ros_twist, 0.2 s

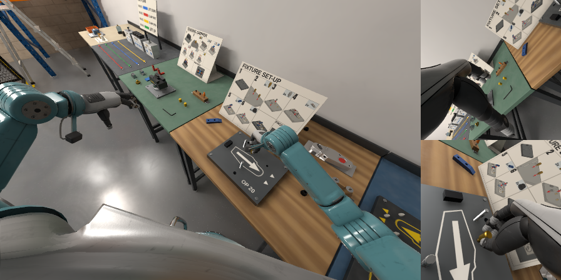R 507 -74 63, -1 1 -100, 98 19 0, 10, tips 15 35 124, 24 60 125, 6 59 124. L 399 418 242, 36 18 -91, -85 46 -25, 96, tips 15 12 123, 21 -106 124, 4 -106 125. Base. Camera 112 20 576, 60 16 -78, 26 -97 0

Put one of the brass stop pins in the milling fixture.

right_twist: {linear: {x: 0.003, y: -0.003, z: -0.007}, angular: {x: 0.00, y: 0.00, z: 0.00}}
right_gripper: {position: 0.000}
right_thumb: {thumb_x: 0.000, thumb_y: 0.000, thumb_z: 0.000}
right_index: {index_x: 0.000, index_y: 0.000, index_z: 0.000}
right_middle: {middle_x: 0.000, middle_y: 0.000, middle_z: 0.000}
left_twist: {linear: {x: 0.000, y: 0.000, z: 0.000}, angular: {x: 0.00, y: 0.00, z: 0.00}}
left_gripper: {position: 0.096}
left_thumb: {thumb_x: 0.000, thumb_y: 0.000, thumb_z: 0.000}
left_index: {index_x: 0.000, index_y: 0.000, index_z: 0.000}
left_middle: {middle_x: 0.000, middle_y: 0.000, middle_z: 0.000}
cmd_vel: {linear: {x: 0.000, y: 0.000}, angular: {z: 0.00}}
